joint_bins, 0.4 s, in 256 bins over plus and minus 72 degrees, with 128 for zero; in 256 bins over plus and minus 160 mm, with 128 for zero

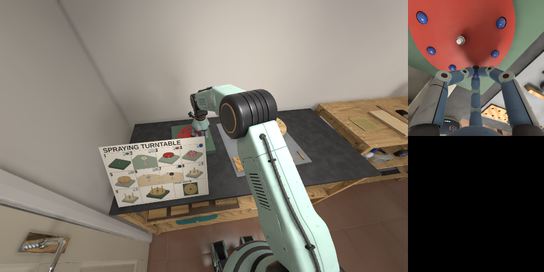R joints -13 44 71 -3 57 101, 590 140 83, 1 0 -100, 7 -100 0, 10, tips 0 -13 145, 11 7 146, -13 6 146. Torso joints 274. Base. Camera 51 199 692, 66 -10 -74, -14 -99 0

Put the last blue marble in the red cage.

128 130 128 128 126 128 0 128 123 130 136 132 132 121 133 132 128 128 128 128
